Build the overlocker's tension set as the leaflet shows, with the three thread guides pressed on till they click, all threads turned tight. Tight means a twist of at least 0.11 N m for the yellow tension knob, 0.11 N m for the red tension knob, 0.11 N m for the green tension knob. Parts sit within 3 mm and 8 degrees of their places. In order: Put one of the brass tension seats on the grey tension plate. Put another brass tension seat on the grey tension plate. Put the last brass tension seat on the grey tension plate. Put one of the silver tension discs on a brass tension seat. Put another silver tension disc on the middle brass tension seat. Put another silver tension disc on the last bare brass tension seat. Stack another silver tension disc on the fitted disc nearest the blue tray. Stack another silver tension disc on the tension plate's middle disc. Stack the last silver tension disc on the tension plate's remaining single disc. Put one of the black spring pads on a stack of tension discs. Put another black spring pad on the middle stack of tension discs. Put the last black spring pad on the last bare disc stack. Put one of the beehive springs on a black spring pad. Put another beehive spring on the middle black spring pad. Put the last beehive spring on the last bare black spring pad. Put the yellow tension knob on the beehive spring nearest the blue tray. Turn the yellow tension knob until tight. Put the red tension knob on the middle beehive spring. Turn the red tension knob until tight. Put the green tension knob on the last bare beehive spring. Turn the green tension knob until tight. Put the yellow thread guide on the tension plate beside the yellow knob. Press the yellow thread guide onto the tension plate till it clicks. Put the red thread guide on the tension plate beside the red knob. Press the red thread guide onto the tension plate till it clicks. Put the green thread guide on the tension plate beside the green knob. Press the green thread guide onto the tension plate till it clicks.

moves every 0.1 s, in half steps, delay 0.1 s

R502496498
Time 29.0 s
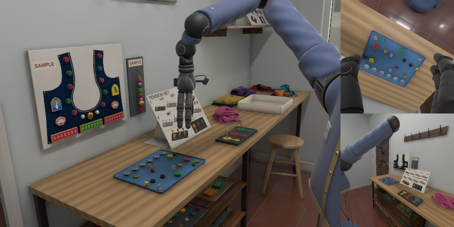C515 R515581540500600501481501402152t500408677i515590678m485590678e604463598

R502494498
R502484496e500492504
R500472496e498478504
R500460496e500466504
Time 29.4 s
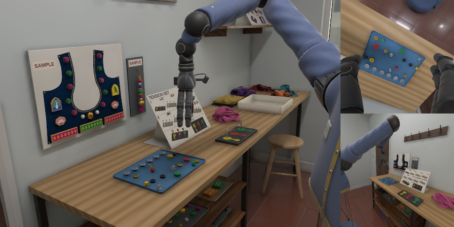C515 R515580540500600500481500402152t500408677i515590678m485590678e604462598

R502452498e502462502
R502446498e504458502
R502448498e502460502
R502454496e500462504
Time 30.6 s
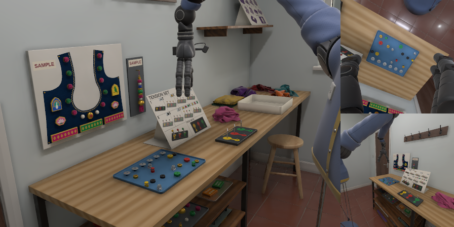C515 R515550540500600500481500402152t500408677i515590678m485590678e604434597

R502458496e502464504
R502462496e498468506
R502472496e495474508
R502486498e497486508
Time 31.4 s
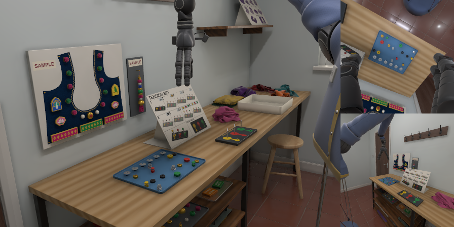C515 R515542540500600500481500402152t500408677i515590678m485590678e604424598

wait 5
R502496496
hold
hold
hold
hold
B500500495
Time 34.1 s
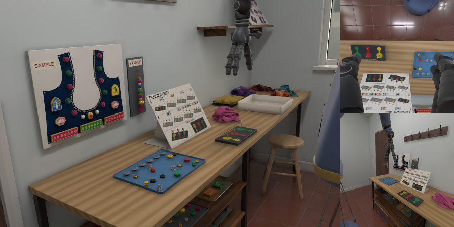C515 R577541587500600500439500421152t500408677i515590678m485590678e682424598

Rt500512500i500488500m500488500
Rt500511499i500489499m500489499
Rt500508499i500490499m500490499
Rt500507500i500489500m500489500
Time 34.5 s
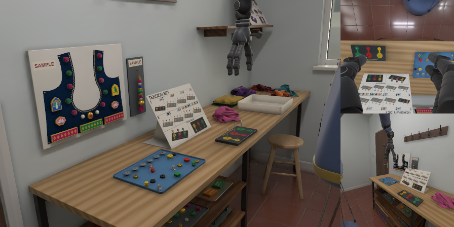C515 R578541587500600500439500421132t500421677i515576678m485576678e683424598

Rt500506500i500488500m500488500
Rt500506500i500488500m500488500
Rt500507500i500488500m500488500
Rt500508500i500488500m500488500
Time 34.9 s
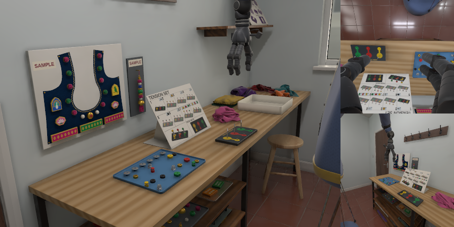C515 R578541587500600500439500421113t500429677i515564678m485564678e683424598

Rt500508500i500488500m500488500
Rt500509500i500488497m500488497
Rt500509500i500488492m500488492
Rt500510500i500487486m500487486
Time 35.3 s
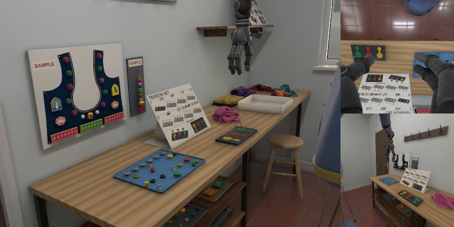C515 R578541587500600500439500421084t500440677i515547676m485547676e683424598

Rt500510500i500488486m500488486
Rt500511495i500489490m500489490
Rt500512489i500490495m500490495
Rt500512485i500491499m500491499
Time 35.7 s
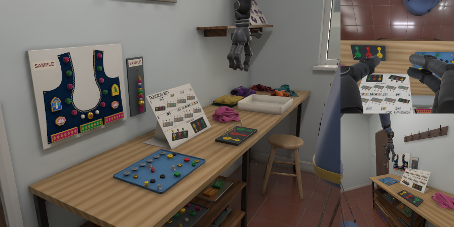C515 R578541587500600500439500421055t500453674i515531661m485531661e683424598

Rt500512487i500495500m500495500
Rt500510492i500495500m500495500
Rt500507497
Rt500505499
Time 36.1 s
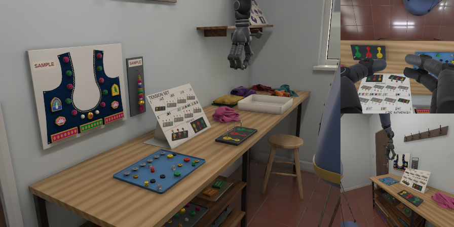C515 R578541587500600500439500421032t500468659i515523660m485523660e683424598

Rt500505500
Rt500503500
Rt500507498i500496498m500496498
Rt500504500i500499500m500499500
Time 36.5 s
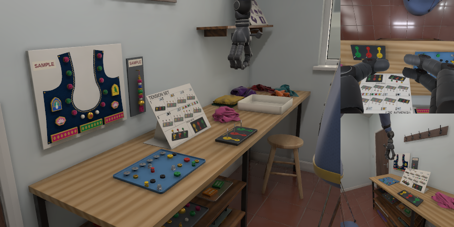C515 R578541587500600500439500421026t500473659i515522660m485522660e683424598

Rt500506498i500495498m500495498
Rt500500501i500502501m500502501
Ri500502501m500502501
hold
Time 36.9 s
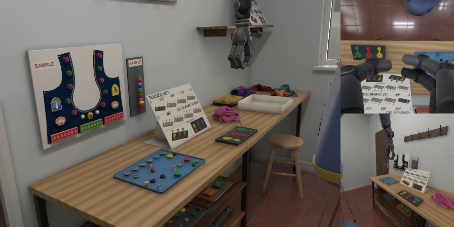C515 R578541587500600500439500421019t500478658i515520659m485520659e683424598

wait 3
R500496494
R501494492
hold
hold
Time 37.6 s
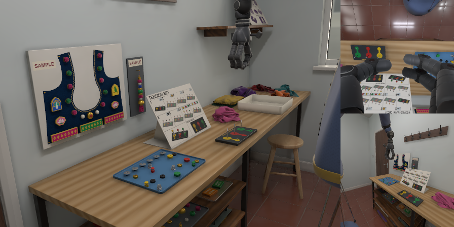C515 R578541586500600500439500421022t500477658i515521660m485521660e683423598

hold
R500498498
hold
R502496498
R504494500500502502500
R504494502
R506494504500502502500
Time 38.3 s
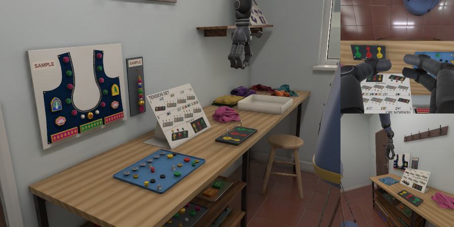C515 R578541587500600500438500421022t500477658i515521660m485521660e684424598

R505492506500504502500
R507492509500504504500
R509492509500504504500
R509492511500504504500e524508502
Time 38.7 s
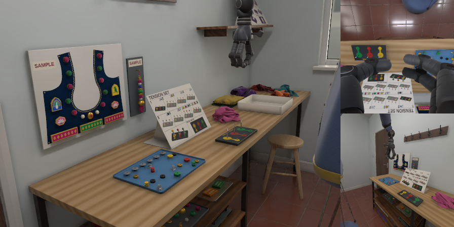C515 R579540589497600500436498423022t500477658i515521660m485521660e688425599

R509490513500506504500e526508500
R511490513498506504500e530514502
R513490513498506504500e534516503
R515490515500508506500
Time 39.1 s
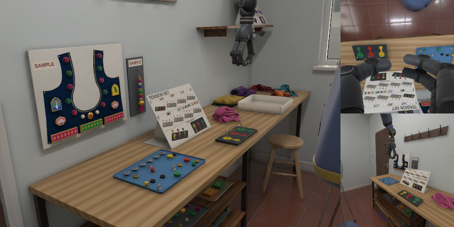C515 R581538592494600499433495426022t500477658i515521660m485521660e694427599

R515490517500508506500
R514490519498508506500
R514488519498508506500e540520501
R518490520498508506500e542520499
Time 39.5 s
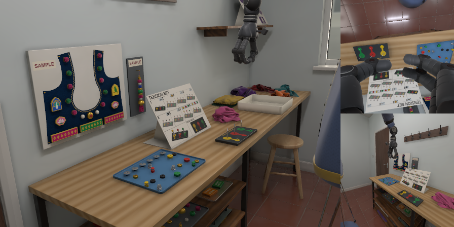C515 R584537597490599498429491430022t500477658i515521660m485521660e702431599

R518490520497508508500e544526502
R518492520497508508500e546532504
R518492520497510508500e546534504
R520494520495510508500e546536504
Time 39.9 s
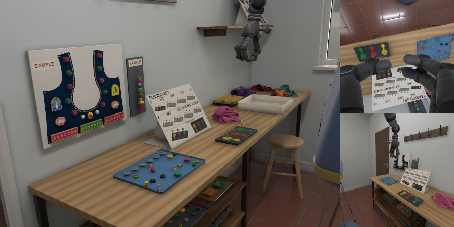C515 R588535602484599496426485435022t500477658i515521660m485521660e711435599

R518494520495508508500e548538504
R518496520495508510500e548544504
R518496520495510510500e548546504
R518498520495510510500e548548504
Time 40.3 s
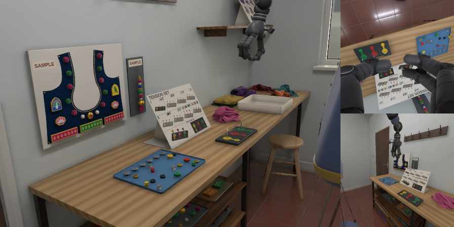C515 R592534607477597493423477441022t500477658i515521660m485521660e721443599

R518500520495510510500e546552504
R517502517493510509500e544556504
R515504517493508511500e546558502
R515506515493508511500
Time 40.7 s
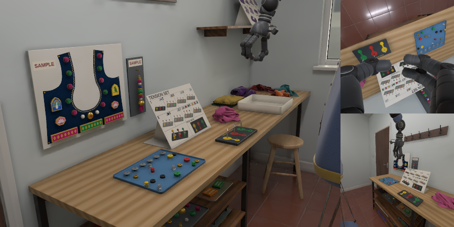C515 R596535612469595490421469448022t500477658i515521660m485521660e731453600

R513506515493508511500
R509510513491508511500e534566505
R507510513491508511500e530562502
R503510510491506511500
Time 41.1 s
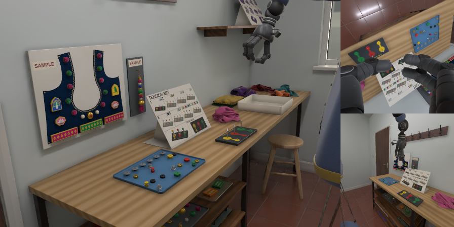C515 R599537616460590486421458455022t500477658i515521660m485521660e740467600

R501514508491506511500
R498516506491506511500e521580508
R494516505489506513500e518578505
R488514503489504513500
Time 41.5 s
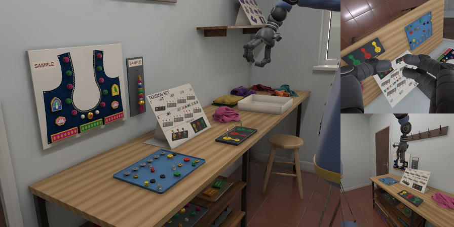C515 R599540619452586483423449462022t500477658i515521660m485521660e745482602

R484518501489502511500
R480520498489502511500e499592514
R476518494489502513500e497602514
R470518494489502513500e491598513
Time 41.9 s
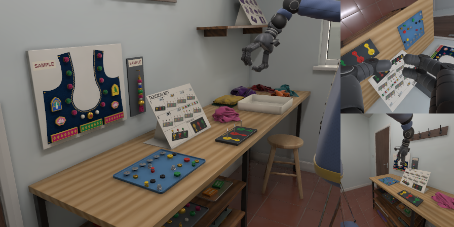C515 R595545620443578476428438469022t500477658i515521660m485521660e746498604

R463516491489500513500e481596514
R459520489487500511500e475590514
R453518486487498511500e466584517
R449522482487498511500e467576513
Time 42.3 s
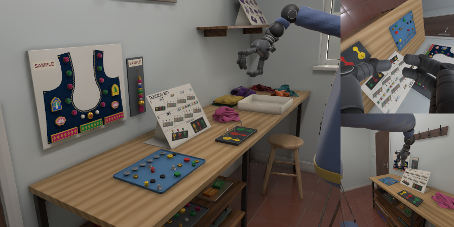C515 R589549618436570469434429476022t500477658i515521660m485521660e743517607

R447524480489498509500e463570513
R446528477489496507500e459566513
R442532475487496507500e453562514
R438534471488496505500e449558514
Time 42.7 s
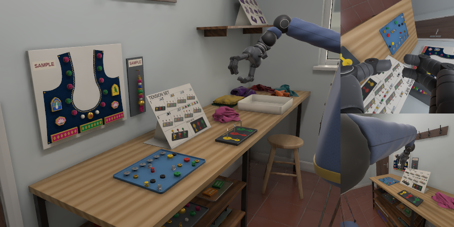C515 R577555615432563461439423481022t500477658i515521660m485521660e733534610

R437536467490494503500e445554514
R435536463490492501500e439550515
R431536458490492501500e435544515
R430536454492492499500e433542513
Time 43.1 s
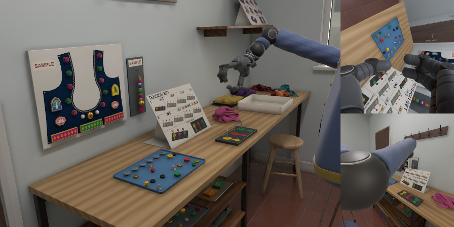C515 R563564608433557452442420486022t500477658i515521660m485521660e719547614

R428534450492492499500e431536512
R426530446494492500500e425532514
R427528442494490498500e421526514
R427526438496488496500e417520513
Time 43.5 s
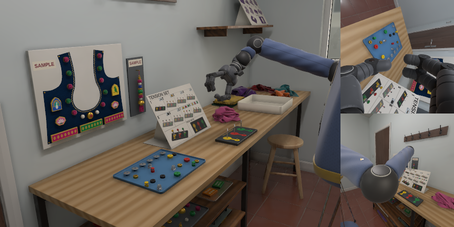C515 R547572598437554444443419487022t500477658i515521660m485521660e702555617

R427524436498488496500e415516511
R427522432498488496500e415512509
R429518430498488496500e415506507
R432518428500488496500e413500507
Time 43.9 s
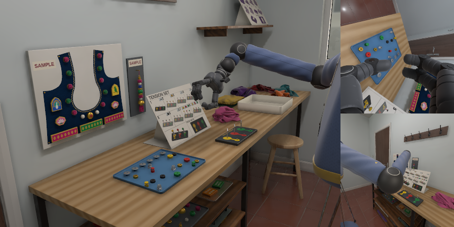C515 R530578584444554437441421484022t500477658i515521660m485521660e682559620

R436516429502488496500e413498505
R438514429504486494500e411494503
R440514427506486495500e409484503
R444514427506488495500e412480501
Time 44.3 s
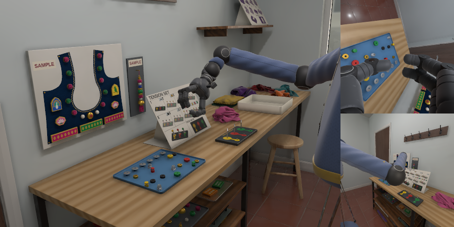C515 R516582568453556432441423477022t500477658i515521660m485521660e662558621

R448512427506488495500e414476499
R452512430509486493500e412472497
R455512432511486493500e414468495
R457512434510488495500e418464493
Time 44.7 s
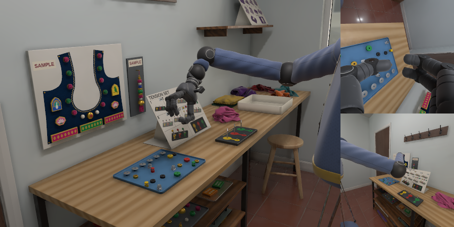C515 R504586553463562431440427467022t500477658i515521660m485521660e642553621

R461512437512488495500e421464489
R465512441515488493500e423460488
R468512445515488493500e423458486
R470512449515490493500e427456484
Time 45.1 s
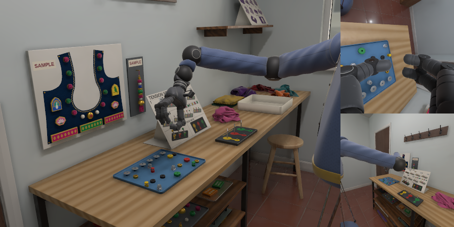C515 R495590540473569433440433455022t500477658i515521660m485521660e624545618

R472512454514490495500e429456482
R475512458516490495500e431454480
R479512462516490495500e435450481
R479512466516492495500e438448479
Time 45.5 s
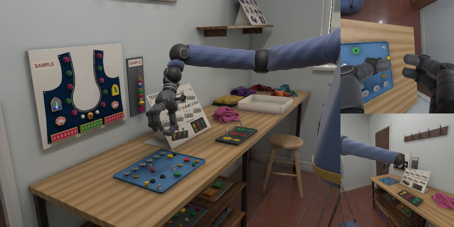C515 R489594530482577439442441444022t500477658i515521660m485521660e608535614

R480512470516492495500e442448477
R482510474518492495500e440450473
R486510479518492495500e446452473
R485508483518494495500e450454472
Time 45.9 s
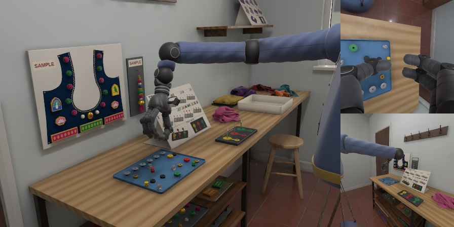C515 R485597524488585448444451433022t500477658i515521660m485521660e595524609

R487508489518494495500e452452472
R487506491518494497500e454450474
R488508495518494497500e458456474
R488500499516494497500e462454473
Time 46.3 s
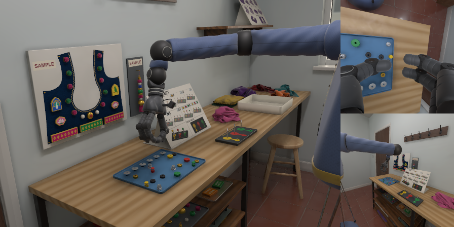C515 R482600522494591459446462425022t500477658i515521660m485521660e584513603

R490504497516496497500e464458471
R490504501516496497500e466458471
R490502503516496497500e468458471
R492500505516496499500e470466471
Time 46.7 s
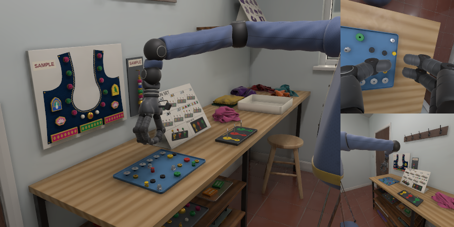C515 R479601523497595470448473419022t500477658i515521660m485521660e577503597

R491498507516496499500e474466474
R491498509514498499500e474464472
R493498507514498499500e476472474
R493496509514498499500e478472474
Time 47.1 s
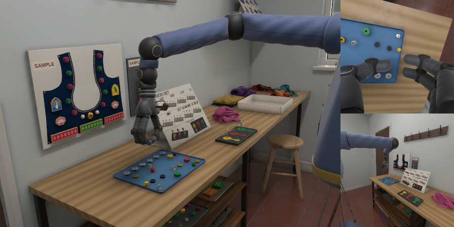C515 R477602525498598479450481415022t500477658i515521660m485521660e571494592

R493496509512498499500e478476474
R493494509512498499500e484476479
R493494509510498499500e484478479
R493494507510498499500e486482481
